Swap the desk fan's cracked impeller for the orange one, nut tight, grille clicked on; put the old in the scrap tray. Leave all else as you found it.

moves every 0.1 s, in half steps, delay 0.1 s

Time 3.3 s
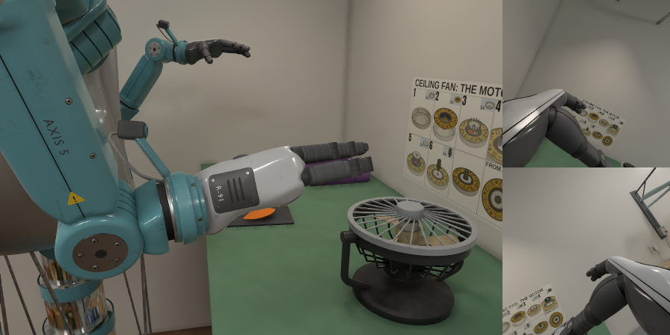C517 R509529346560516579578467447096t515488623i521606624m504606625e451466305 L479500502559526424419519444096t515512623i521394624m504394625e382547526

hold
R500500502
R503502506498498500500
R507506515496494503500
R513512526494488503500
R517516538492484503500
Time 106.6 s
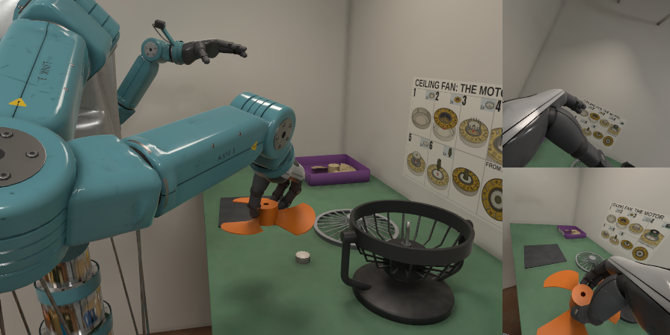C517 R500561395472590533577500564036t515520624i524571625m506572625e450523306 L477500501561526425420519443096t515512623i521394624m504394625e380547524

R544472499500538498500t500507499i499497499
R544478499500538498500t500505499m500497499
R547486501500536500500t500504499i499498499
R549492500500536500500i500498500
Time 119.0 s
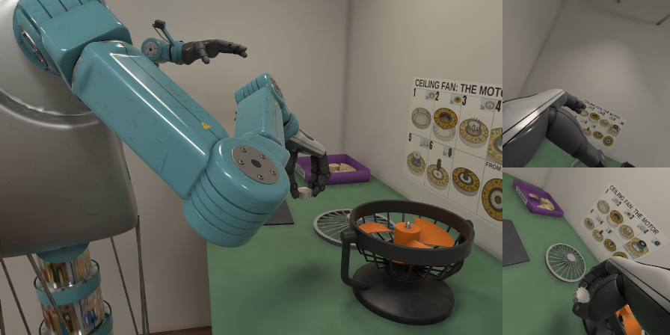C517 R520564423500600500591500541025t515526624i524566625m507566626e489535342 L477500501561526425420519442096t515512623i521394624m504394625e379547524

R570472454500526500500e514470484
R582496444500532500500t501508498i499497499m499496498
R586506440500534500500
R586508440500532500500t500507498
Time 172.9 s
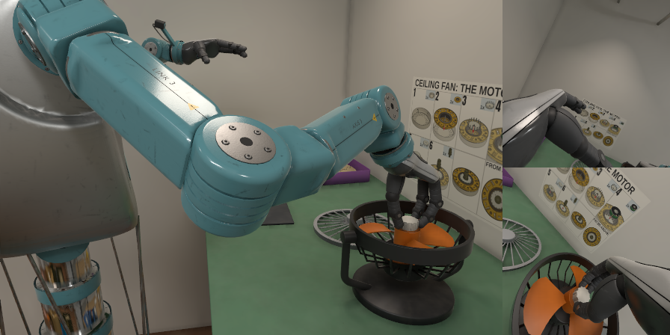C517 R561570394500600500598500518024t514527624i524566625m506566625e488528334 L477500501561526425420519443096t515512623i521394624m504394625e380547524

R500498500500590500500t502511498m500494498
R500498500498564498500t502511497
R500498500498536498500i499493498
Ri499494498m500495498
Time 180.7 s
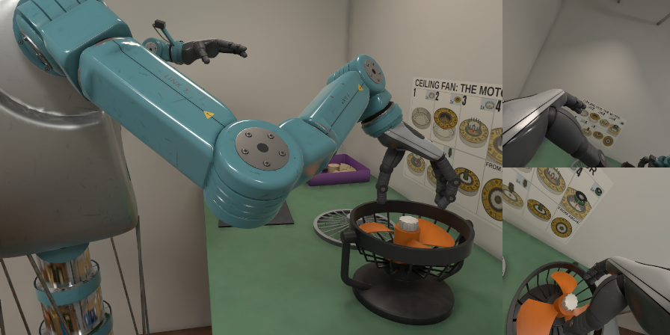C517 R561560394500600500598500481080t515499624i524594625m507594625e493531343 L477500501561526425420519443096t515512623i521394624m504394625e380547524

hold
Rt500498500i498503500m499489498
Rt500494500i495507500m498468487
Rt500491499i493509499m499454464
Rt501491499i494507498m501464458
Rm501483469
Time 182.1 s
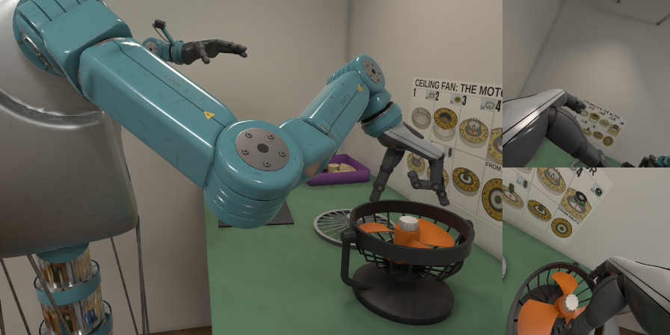C517 R561560396501600501598500481068t515489623i515601625m506543574e493531344 L477500501561526425420519443096t515512623i521394624m504394625e380547524

R489502595520498497500t500507501i500496500
R488502601522498497500t500505500i500496500
R488502601524500496500t500505501i500497501
R488502601524500496500t501515501i501486502m500500498
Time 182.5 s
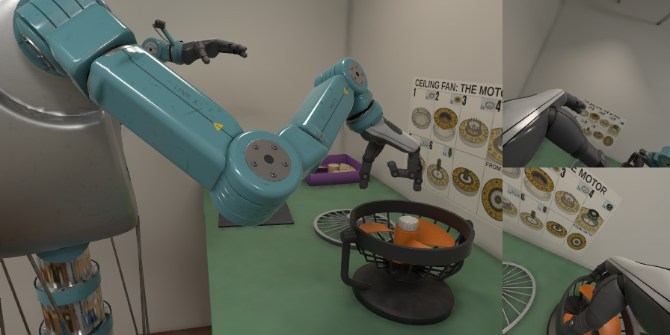C517 R559560416503599515598500482055t515499624i515595626m506543574e494536356 L477500501561526425420519442096t515512623i521394624m504394625e380547524

R489508597521500495500t500502500i500499500m501500500
R490526591523498494500t500510500i500491500m500500498
R491550580525498494500t500493499i500507498m500500501
R491574560526500496500i500504499
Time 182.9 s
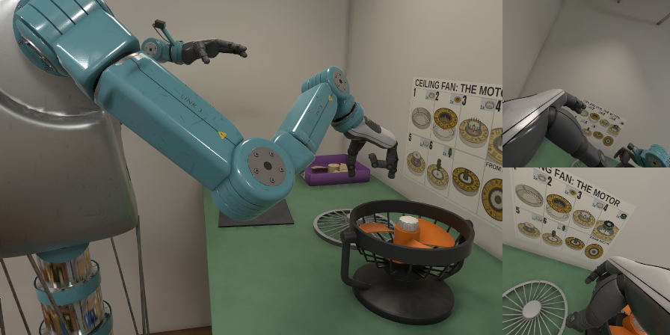C517 R557562437506595531598500482043t515508625i515588627m506543573e492541368 L477500501561526425420519442096t515512623i521394624m504394625e380547524

R495588543522500497500e464534506
R497586533518500497500e471526507
R500574528512500496500
R500558524
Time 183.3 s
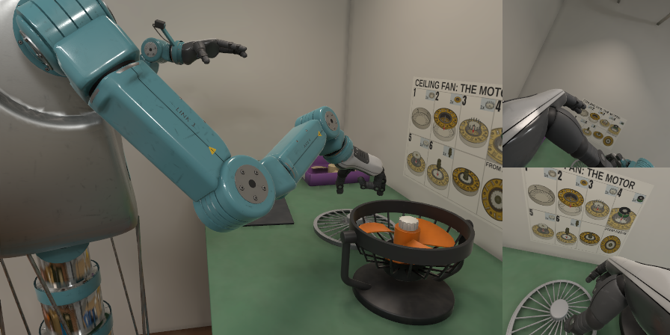C517 R556578449508589546598501482051t515502624i515592626m506543574e486548372 L477500501561526425420519442096t515512623i521394624m504394625e380547524

R501542518504500499500
R502522510502500500500
hold
hold
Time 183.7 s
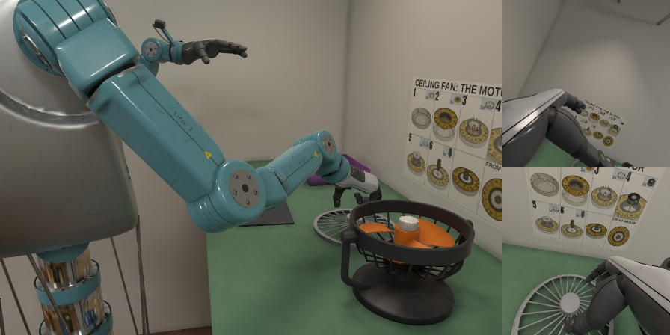C517 R556588453508587549598500483051t515501624i515592626m506543574e483550375 L477500501561526425420519442096t515512623i521394624m504394625e380547524

hold
hold
R503518508t500506500i500495500
R504536515t500512500i500490500
R505542519t500512500i500489500
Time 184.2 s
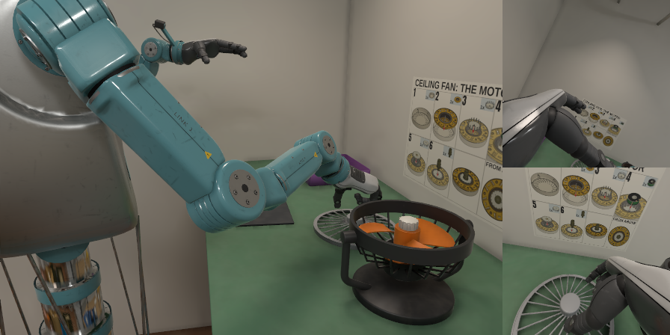C517 R556589453509587548598500482050t515503624i515591626m506543574e483550376 L477500501561526425420519443096t515512623i521394624m504394625e380547524

R505538519t500511500i500489500
R504530515t500510500i500489500
R502522512t500503500i500495500
R501510506t501517497i502482496m500500497
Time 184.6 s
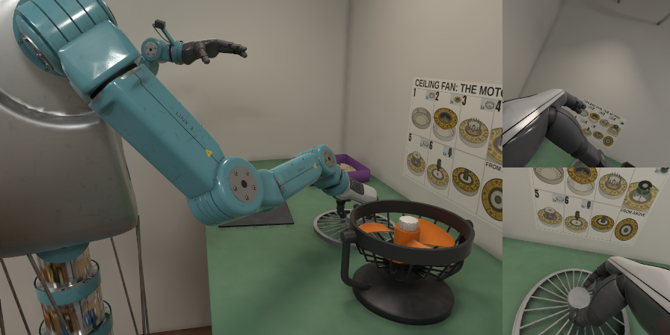C517 R557597457508587548598500483028t515517624i515576626m506543574e482550382 L477500501561526425420519442096t515512623i521394624m504394625e380547524

Rt500501500i500498500m500501500
Rt500506499i500492499
Rt501517496i502481495m500500498
Rt502525493i503473491
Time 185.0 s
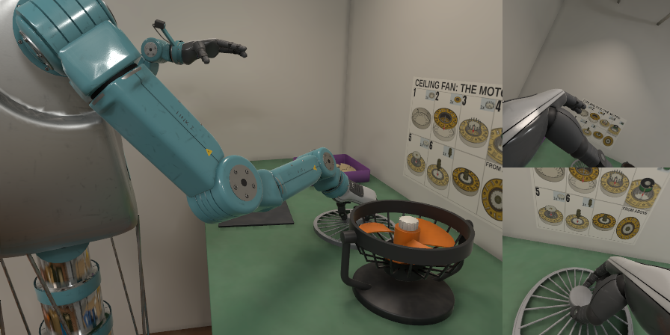C517 R557598458509587548598500483023t515520624i515572625m506544574e482550383 L477500501561526425420519443096t515512623i521394624m504394625e380547524

Rt502520495i503478494m500500497
Rt501519496i503480495m500500497
Rt501516497i503482496m500500497
Rt500514498i501485497m500500497
R500498500t500511498i501487497m500500497
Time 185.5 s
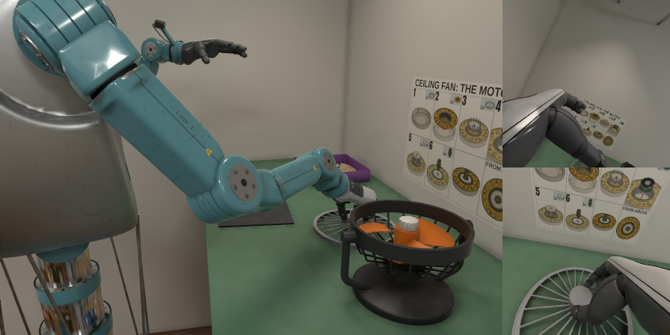C517 R557598458508587548598500483022t516520624i516571625m506544569e482550383 L477500501561526425420519443096t515512623i521394624m504394625e379547524

R500474500t500509499i501490498m500500497
R502442498t500507499i501492499m500500497
R501414494500506500500t500506499i501493499e516488483
R500402490500510500500t500505499i500494499m500501499e518486487
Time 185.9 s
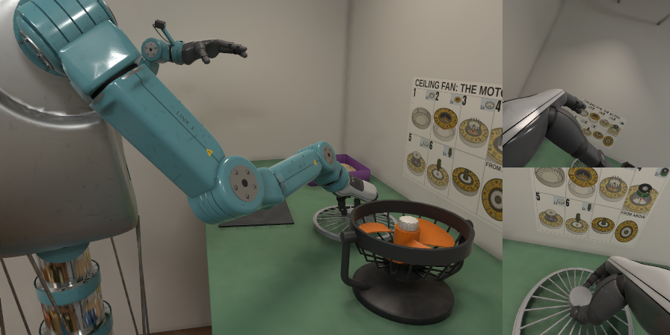C517 R557592458509587548598500482023t515519624i515571625m506544565e483550381 L477500501561526425420519443096t515512623i521394624m504394625e380547524

R500394488500514500500t500504499i500495499m500500501e519486495
R499392482500518500500i500496499m500500502e520484501
R502392473500520500500t501506499i501495499
R502400459500520500500t501508499i501493499
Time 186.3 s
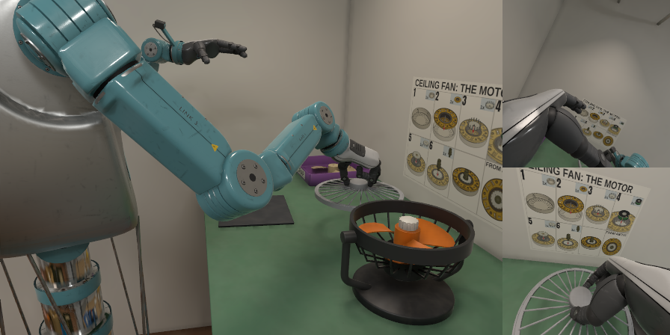C517 R557571455514587548596500473024t515519624i515571625m506544565e486547380 L477500501561526425420519443096t515512623i521394624m504394625e380547524

R503428433498520502500t501511498i502490498m500500499
R505460406498520502500t501512498i502489498m500500498
R505484392500520500500i501489498m500501498
R504492388500520500500t501511499m500501498e490504425
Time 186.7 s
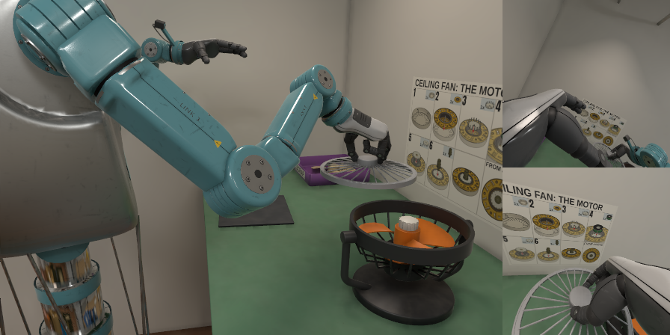C517 R558555442520587545591500459023t515520624i516571625m506544565e489545375 L477500501561526425420519443096t515512623i521394624m504394625e380547524

R504496388500518500500
R507498390498518500500t500510499i501490498
R507498390498518500500t500508499i501492499
R505498392500518502500t500506499i501494499
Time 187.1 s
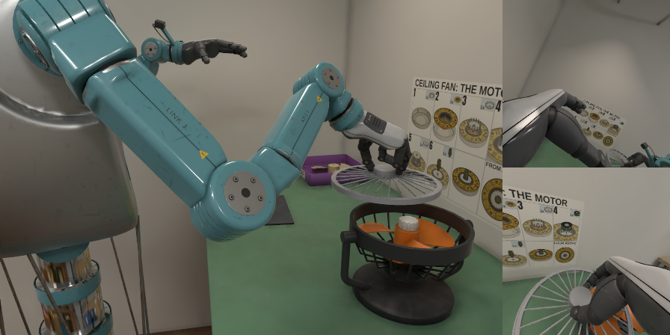C517 R559554418526587542585500447024t515520625i515571625m506545563e485546359 L477500501561526425420519443096t515512623i521394624m504394625e379547524

R505500402500516500500t501504499i501495499m500499502
R503506418498514500500t501503499i501496499m500499503e480494449
R504520447498510500500t500503500i500497500m500499504e482498464
R502528473t500506499i500495499e485504480
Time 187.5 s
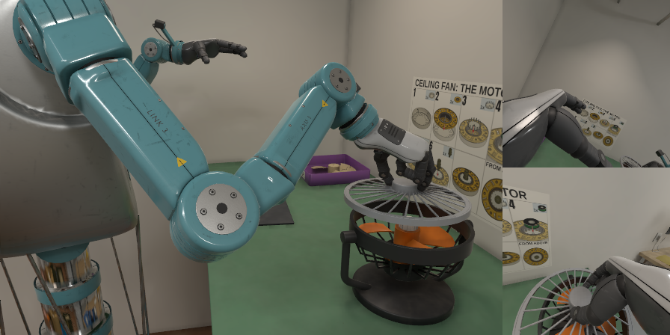C517 R560555397531587539578500438024t515519624i515571625m506544565e481545346 L477500501561526425420519443096t515512623i521394624m504394625e379547524

R501522492500502500500t501510498i501490498m500500501e489504494
Rm500501498
Rt500508499i501492499m500500497
Rm500500497
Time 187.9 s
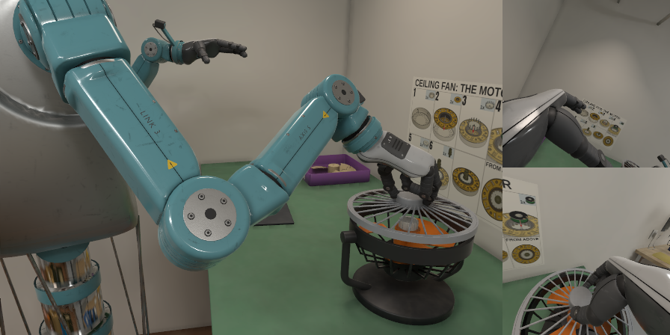C517 R561558394531587538577500436023t515519624i515571625m506544567e478546344 L477499501561526425420519443096t515512623i521394624m504394625e379547524

R500500500m500500498
Rt501507499
Rt501505500i501494499
Rt501504500i501496499m500500502
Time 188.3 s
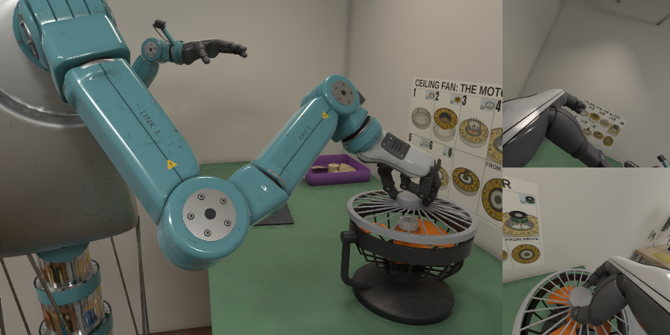C517 R561559394531587538577500436024t515519624i515571626m506544563e478546344 L477500501561526425420519442096t515512623i521394624m504394625e379547524

Rt500503500i500497499m500500503
Rm500499504
R500502500t500506499i500496499m500499503
R500510498500500498500t501508499i501494499m500500501
